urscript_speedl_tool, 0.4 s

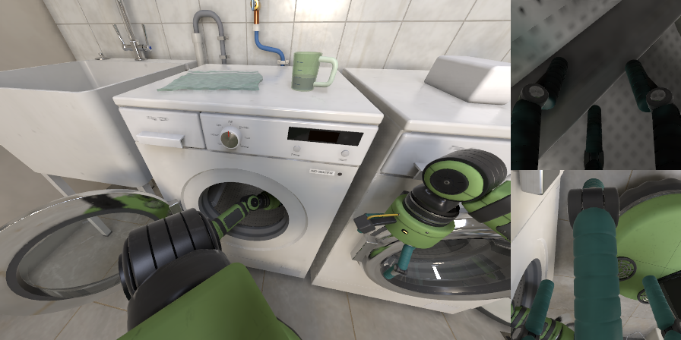R 294 387 185, 0 100 0, 56 0 -83, 102. L 154 621 558, 78 39 50, -40 -31 86, 57. Camera 970, 0 63 78, 100 0 0

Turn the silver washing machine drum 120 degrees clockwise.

speedl(in_tool([0.000, 0.000, 0.000, 0.00, 0.00, 0.00]), a=5) # right
rq_move(0) # right
speedl(in_tool([0.000, 0.000, 0.002, 0.00, 0.00, 0.00]), a=5) # left
rq_move(113) # left
